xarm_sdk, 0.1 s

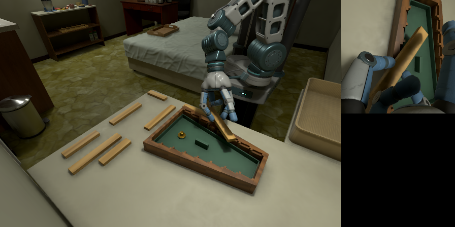R 477 108 83, 38 39 -84, 79 -60 8, 23, tips 0 -21 157, 107 0 151, 0 21 159, 23 0 98. Base. Camera 973 308 507, -59 -51 -63, -64 76 -1
arm.set_servo_cartesian([477.0, 108.3, 83.0, 174.3, -32.8, 56.0])
arm.set_gripper_position(123)
arm.move_thumb(0.0, -21.0, 156.6)
arm.move_index(106.6, 0.0, 150.6)
arm.move_middle(0.0, 21.2, 158.6)
arm.move_ring(23.5, 0.0, 98.1)
base.move(0.0, 0.0, 0.0)

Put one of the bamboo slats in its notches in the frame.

arm.set_servo_cartesian([496.8, 84.4, 88.0, 172.5, -32.8, 48.0])
arm.set_gripper_position(45)
arm.move_thumb(0.0, -14.3, 153.7)
arm.move_index(106.1, 0.0, 150.6)
arm.move_middle(0.0, 11.1, 154.1)
arm.move_ring(23.4, 0.0, 98.1)
